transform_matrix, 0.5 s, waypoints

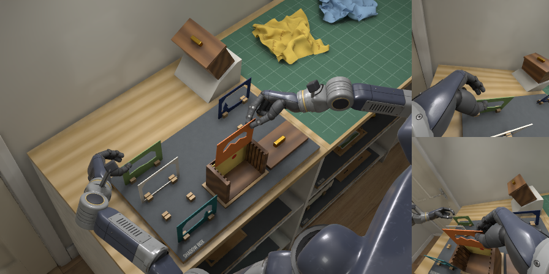R 497 -65 1025, 8 84 -53, 100 -7 4, 0, tips 14 41 124, 23 53 125, 4 53 125, -10 38 58, -22 42 51. L 681 240 938, 7 -79 -60, -100 -6 -3, 20, tips 15 -29 125, 23 -64 125, 7 -65 125, -10 -40 66, -22 -39 59. Base. Camera 2 566 2047, 43 -40 -81, -68 -74 1
right matrix: 0.007 0.997 0.081 0.497 0.534 -0.072 0.843 -0.065 0.846 0.038 -0.532 1.025; gripper: 0.000; thumb: 0.014 0.041 0.124; index: 0.023 0.053 0.125; middle: 0.004 0.053 0.125; ring: -0.010 0.038 0.058; little: -0.022 0.042 0.051
left matrix: 0.018 -0.998 0.066 0.681 -0.604 -0.063 -0.794 0.240 0.797 -0.026 -0.604 0.938; gripper: 0.020; thumb: 0.015 -0.029 0.125; index: 0.023 -0.064 0.125; middle: 0.007 -0.065 0.125; ring: -0.010 -0.040 0.066; little: -0.022 -0.039 0.059
base: 0.000 0.000 0.000

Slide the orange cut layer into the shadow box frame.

right matrix: 0.003 0.996 0.085 0.497 0.538 -0.073 0.840 -0.067 0.843 0.043 -0.536 1.015; thumb: 0.017 0.062 0.115; index: 0.021 0.042 0.121; middle: 0.005 0.043 0.119
left middle: 0.007 -0.065 0.126; ring: -0.010 -0.040 0.067; little: -0.021 -0.039 0.059
